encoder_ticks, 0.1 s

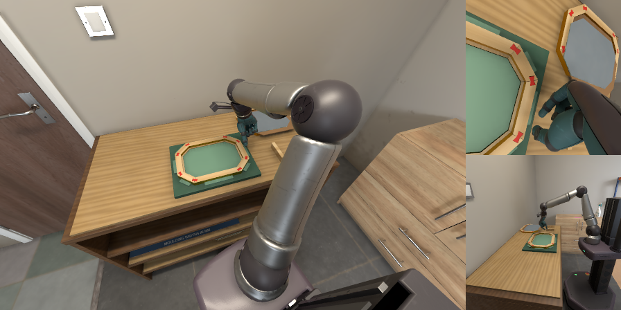R joints 57 26 46 92 -37 68 31, 461 -206 94, -48 9 -87, 69 -58 -44, 6, tips 15 32 124, 16 62 125, 6 43 74, -10 40 66, -21 39 60. Torso joints 537. Base. Camera 11 113 603, 59 -34 -73, -49 -87 0
2691,2348,2567,3089,1632,2817,2406,6,15,32,124,16,62,125,6,43,74,-10,40,66,-21,39,60,537,0,0,2048

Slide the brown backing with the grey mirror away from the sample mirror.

2679,2405,2500,2990,1673,2911,2600,6,15,32,124,16,62,125,6,43,74,-10,40,66,-21,39,60,536,0,0,2048
